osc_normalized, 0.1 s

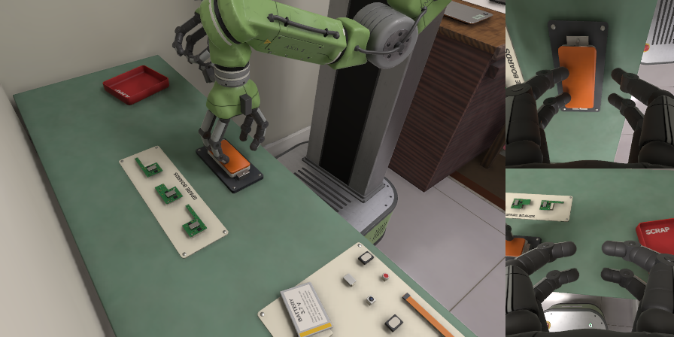R 402 -135 126, 72 1 -69, 1 -100 0, 27, tips 18 -22 131, 18 21 130, -18 21 131, -18 -21 131. L 443 73 43, 0 0 -100, -100 10 0, 51, tips 18 33 147, 18 -33 147, -18 -33 147, -18 33 146. Base. Camera 782 510 503, -48 -54 -69, -76 66 1

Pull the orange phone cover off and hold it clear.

[0.000, 0.000, 0.000, 0.000, 0.000, 0.000, 0.58, 0.000, 0.000, 0.000, 0.000, 0.000, 0.000, 0.000, 0.000, 0.000, 0.000, 0.000, 0.000, -0.002, -0.002, -0.005, 0.000, 0.000, 0.000, 0.20, 0.000, 0.000, 0.000, 0.000, 0.000, 0.000, 0.000, 0.000, 0.000, 0.000, 0.000, 0.000, 0.000, 0.000, 0.000]
